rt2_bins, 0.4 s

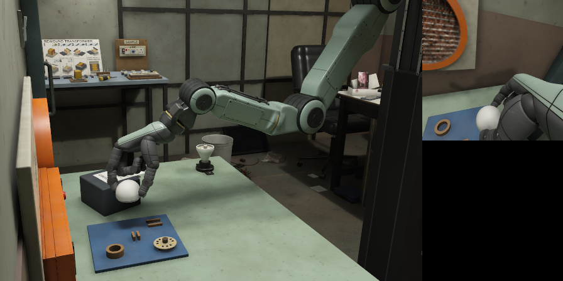R 802 191 105, 22 37 -90, 86 -51 0, 28, tips 20 23 148, 22 89 150, 8 52 79, -13 50 71. Base. Camera 863 1085 490, -26 -92 -29, -96 26 2

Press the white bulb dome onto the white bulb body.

0 89 79 148 128 128 131 226 128 128 128 128 128 128 128 128 127 128 129 126 128 128 128
